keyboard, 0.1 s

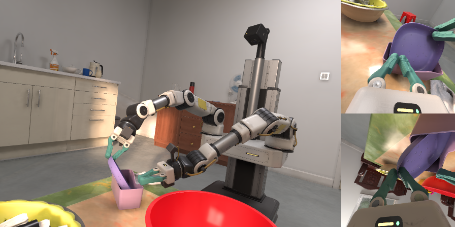R -165 205 659, -25 71 -65, 86 47 19, 0. L -53 252 616, -86 25 -44, -46 0 89, 0. Camera 774, 1 7 100, 99 -12 0

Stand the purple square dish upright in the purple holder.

R> d1 r1 s1 j1 x1
